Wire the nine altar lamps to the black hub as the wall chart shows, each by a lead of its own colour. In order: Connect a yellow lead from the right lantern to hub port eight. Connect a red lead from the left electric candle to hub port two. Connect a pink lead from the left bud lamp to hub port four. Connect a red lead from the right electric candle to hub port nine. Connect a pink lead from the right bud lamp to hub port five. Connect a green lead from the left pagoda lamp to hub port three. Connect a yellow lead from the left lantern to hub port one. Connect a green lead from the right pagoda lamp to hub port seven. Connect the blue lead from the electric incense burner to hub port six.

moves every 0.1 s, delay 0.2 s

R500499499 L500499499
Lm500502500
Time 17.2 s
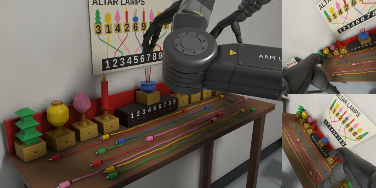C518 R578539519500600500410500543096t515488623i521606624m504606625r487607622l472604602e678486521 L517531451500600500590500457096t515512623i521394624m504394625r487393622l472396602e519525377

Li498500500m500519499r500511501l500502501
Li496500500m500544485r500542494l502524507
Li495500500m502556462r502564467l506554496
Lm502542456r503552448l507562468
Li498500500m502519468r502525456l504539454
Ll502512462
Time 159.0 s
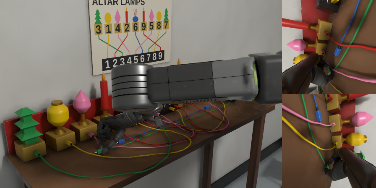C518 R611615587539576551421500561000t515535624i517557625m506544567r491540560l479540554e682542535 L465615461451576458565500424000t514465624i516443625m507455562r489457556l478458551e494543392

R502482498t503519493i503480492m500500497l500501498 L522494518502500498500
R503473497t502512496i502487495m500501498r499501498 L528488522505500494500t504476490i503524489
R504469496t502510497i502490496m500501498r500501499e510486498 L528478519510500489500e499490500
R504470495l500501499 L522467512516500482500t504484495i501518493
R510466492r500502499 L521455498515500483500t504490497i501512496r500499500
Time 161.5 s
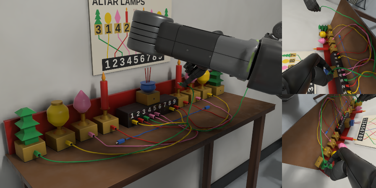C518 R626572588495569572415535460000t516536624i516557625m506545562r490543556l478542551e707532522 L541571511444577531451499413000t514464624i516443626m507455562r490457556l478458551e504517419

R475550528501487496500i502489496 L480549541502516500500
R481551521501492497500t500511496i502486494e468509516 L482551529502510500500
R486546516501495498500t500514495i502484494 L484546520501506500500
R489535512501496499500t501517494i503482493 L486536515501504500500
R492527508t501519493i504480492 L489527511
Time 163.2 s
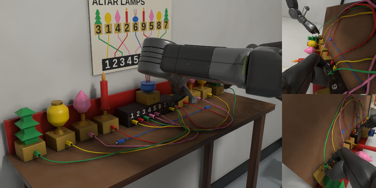C518 R610603606481570569432542439001t516535624i516557626m506545562r490543556l478542551e684538534 L532601537457577548426500433001t513465625i516443626m507455562r490457556l478458551e509534431

hold
hold
hold
hold
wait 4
Lt503487496
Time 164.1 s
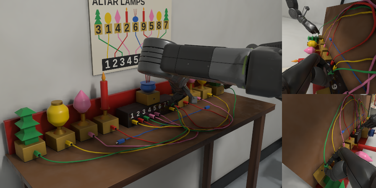C518 R610603606481570569432542439001t516535624i516557626m506545562r490543556l478542551e684538534 L532601537457577548426500433001t513465625i516443626m507455562r490457556l478458551e509534431

hold
hold
hold
hold
Rt499510497
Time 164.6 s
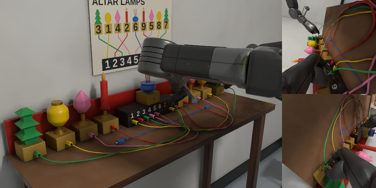C518 R610603606481570569432542439001t516535624i516557626m506545562r490543556l478542551e684538534 L532601537457577548426500433001t513465625i516443626m507455562r490457556l478458551e509534431

hold
hold
hold
hold
hold
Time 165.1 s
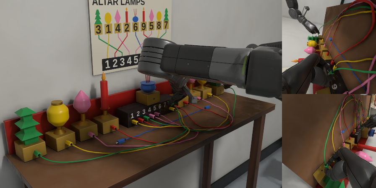C518 R610603606481570569432542439001t515535624i516557626m506545562r490543556l478542551e684538534 L532601537457577548426500433001t513465625i516443626m507455562r490457556l478458551e509534431

hold
hold
hold
hold
hold
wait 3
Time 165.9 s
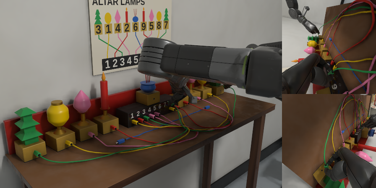C518 R610603606481570569432542439001t514535624i516557626m506545562r490543556l478542551e684538534 L532601537457577548426500433001t513465625i516443626m507455562r490457556l478458551e509534431

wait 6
Rt502510497
hold
hold
hold
hold
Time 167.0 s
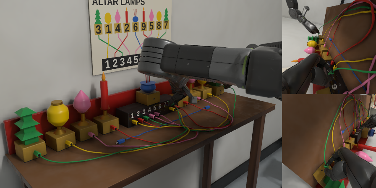C518 R610603606481570569432542439001t515535624i516557625m506545562r490543556l478542551e684538534 L532601537457577548426500433001t513465625i516443626m507455562r490457556l478458551e509534431

hold
hold
hold
R502504501499496498500 L500505500496495497500
R504510504497492496500 L500512501493491494500e510500512
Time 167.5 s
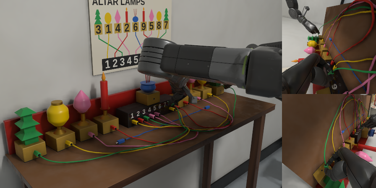C518 R610603606481570569432542439001t515535624i516557625m506545562r490543556l478542551e684538534 L532601537457577548426500433001t513465625i516443626m507455562r490457556l478458551e509534431

R505515507496491496500 L500518502492490493500e512504515
R504516508497493497500 L500519502494492495500e510508511
R501513508 L497516502e508509509
R497507507 L496509504499498499500e507506508
R497503504 L496503503
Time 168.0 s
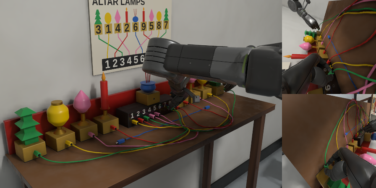C518 R612609609477574564441542431001t515535624i516557625m506545562r490543556l478542551e677541536 L531608538458584535435499424001t513465625i516443626m507455562r490457556l478458551e513536435

hold
hold
hold
hold
hold
hold
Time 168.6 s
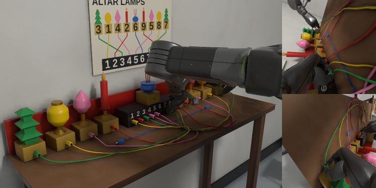C518 R611611611477573564441542431001t515535624i516557625m506545562r490543556l478542551e674542537 L530610539458584534435499424001t513465625i516443626m507455562r490457556l478458551e514536436

R499497499 L499499499
L498499499
R498497500 L498499500
R497498500 L498499501
R497498501 L498499501
R498498501 L498499501
hold
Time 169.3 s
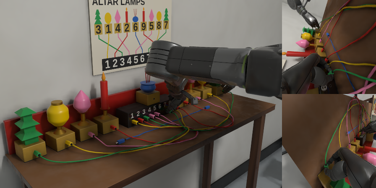C518 R610610611477573564441542431001t515535624i516557625m506545562r490543556l478542551e673542537 L530610540458584534435499424001t513465625i516443626m507455562r490457556l478458551e514537437

hold
Lt503484494i502513495
Lt503481493i503516494
Lt503479492i503518492
Rt501512496i502487495 Lt504473488i504525488m500500501
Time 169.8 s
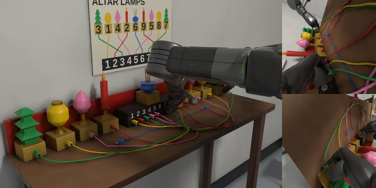C518 R610610612477573564441542431001t515535624i516557625m506545562r490543556l478542551e672543537 L529610540458584534435499424001t514465624i516443626m507455562r490457556l478458551e514537437

R499498499 L499499499t505470486i505528486
R498499500 L498499500
R497499501 L498499501t505473488i504526487
R497499501 L497499501t505470487i504528486
R497499502t501514496i503485494 L496499502
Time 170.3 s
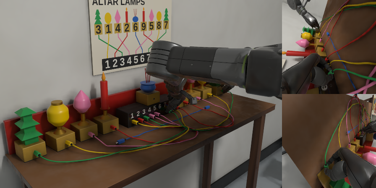C518 R610610612477573564441542431001t515535624i516556625m506545562r490543556l478542551e672543537 L529610540458584534435499424000t513464624i517444626m507455563r490457556l478458551e514537437

R496499502t501517495i503482493 L495499502
R496499502t501520493i504479491 L495499503
R495499503t501522491i504477489 L494500503
R495499504t501524490i505474487 L493500505
R494499504t502527488i506471485 L494500504
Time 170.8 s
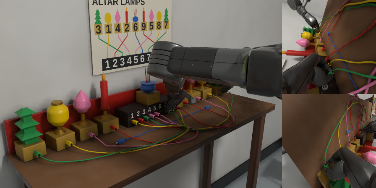C518 R609610613478574564441542431000t516536624i516557625m506545562r490543556l478542551e669543537 L528610541458584534435499424000t514464624i517444626m507455563r490457556l478458551e515537438

hold
R497499501
R499499500 L497500500
R500499498 L499500499
R502498497 L501499498
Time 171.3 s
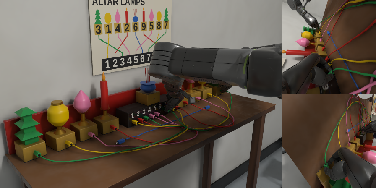C518 R608610613478574564441542431000t516536624i516556625m506545562r490543556l478542551e668544537 L528610542459584534435499424000t514464624i517444626m507455563r490457556l478458551e515538438

R502498497 L502499497
Rt501523490i505474487
R501498497t499515494i503482492
Rt499511497i502486495 Lt506474489i504526488
Lt505481493i502518493m500500499
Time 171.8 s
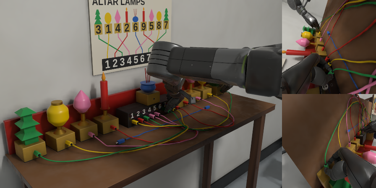C518 R609610613477573564441542431000t516536624i516556625m506545562r490543556l478542551e670543537 L528610541458584534435499424000t513463624i517443626m507455563r490457556l478458551e515537437

Rt500514495i503485494 Lt505486495i502514495
Rt500513496i502486495
Rt501514495i503485494
Rt501517494i503482492
Rt500510497i502488496 Lt503489497i501511496
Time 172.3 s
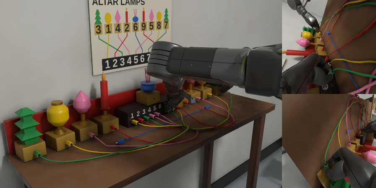C518 R609610613477573564441542431001t515535624i516556625m506545562r490543556l478542551e670543537 L528610541458584534435499424000t514464624i517443626m507455562r490457556l478458551e515537437

Rt500503499i501496499 L501498498t501496499i500504499
R501497497t500499500i500501500 Lt500501500i500499500
R500496497t500499500i500501500 L501497498t500501500i500498500
R500494497t500498500i500502500 L501495498t500501500i500498500
R497488495t500498500 L500487499t501502500i500498500
R495479491t500496500i499505499m500500502r500499501l500499501 L500478498t501505500i499494500m500500502r500501501l500501501e499485499
R496466483500503501500t500497500i499505499r500497503l500500503 L502465491500497500500i499495500m500501506r500500503l501503503e495473494
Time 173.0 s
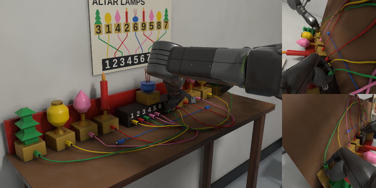C518 R609609612478574564441542431004t515533624i516560626m506545562r490543556l478542551e672542537 L528610541458584534435499424004t513467625i517440626m507455562r490457556l478458551e514536437

R501457476500508502500i499504500m500500505r500498506l500499503 L506458480500493500500t501502500i499497499m499500507r500501504l500501503e489469485
R509453468501516505500i500501500m500499508r500499504l501498506 L509456463500487501500i499500499m499501504r501503505l501502505e481476474
R513457464501523507500r500500503 L510459451500481502500m500502504r500502506e480484471
R507469465501528509500m500501504r500500502l500500503 L499470450500476503500m500501505r500500504l501500502
R495482469501530509500m500500502r500500502l500500502 L487482457500473503500m500500505r500499503l500500502
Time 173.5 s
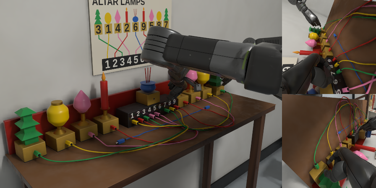C518 R610593603484572567431541440009t515530624i515565625m507544569r490540561l478540556e689533532 L530593532454584529444498417009t514470624i516436625m506456569r490459561l478460555e508525429

R484494474501530509500m500500502r500500502 L475495464500473502500r500500502
R477499476501530509500r500500502 L469499467500474502500l500501503
R473500474501530509500m500500502r500500502l501500501 L466501467500474502500l500500502e493498487
R470500471501531509500r500500502 L463501465499473503500l501500501e494497488
R468498470502532510500 L461501463499473503500e494496487
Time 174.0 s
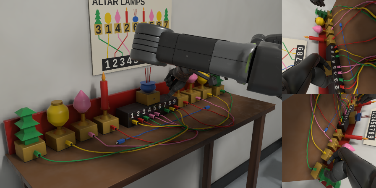C518 R606587590507570571407530480009t515530624i515564625m507544573r490540564l478539559e693532531 L521587513443582509482498402009t515470624i515436625m506457574r490459565l478461559e503524420

R466498470502533511500 L460501462499473503500
R465499469502533511500 L459502462500473503500
R464501468502532510500 L458503462500472503500
R465502469502532509500 L458504462499473503500e495502488
R465503469502531509500 L459504462499473503500
